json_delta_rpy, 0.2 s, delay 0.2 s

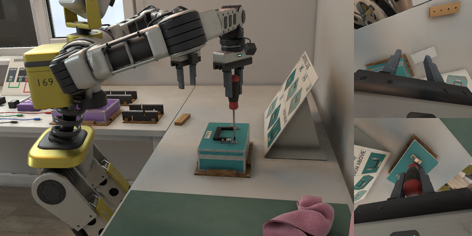R 460 -82 244, 1 -1 -100, -80 -60 0, 29. L 340 201 201, 0 0 -100, 71 71 0, 52. Base. Camera 281 -1114 552, 1 94 -34, 100 -3 -6

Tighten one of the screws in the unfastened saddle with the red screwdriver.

{"right": {"position": {"x": 0.0, "y": 0.3, "z": -0.2}, "rotation": {"roll": -0.1, "pitch": -0.1, "yaw": -8.1}, "grip": 0.00}}
